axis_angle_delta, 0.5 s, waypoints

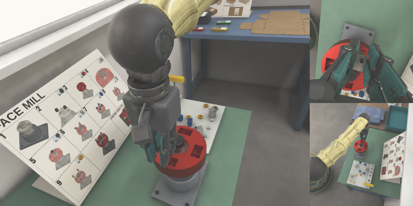R 762 193 199, 0 -1 -100, 98 -20 1, 17. Base. Camera 658 434 522, 30 -73 -61, -95 -28 -14

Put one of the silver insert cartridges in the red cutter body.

position: 0.1 0.1 -1.2; gripper: 0.0
base: 0.0 0.0 0.0
